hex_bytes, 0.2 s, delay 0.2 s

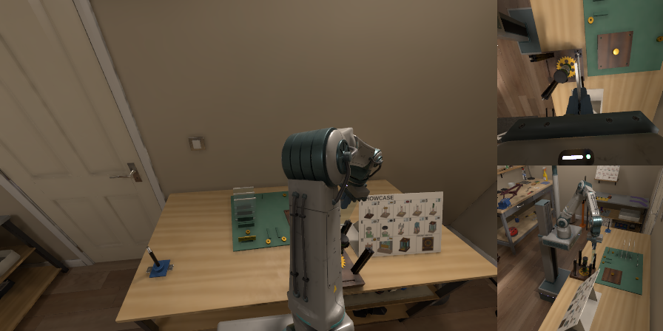R 379 497 465, 0 100 0, -11 0 99, 2. Base. Camera 810, 0 55 83, 100 0 0

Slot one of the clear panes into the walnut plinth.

7FD7F89F5800800800FFF800800800
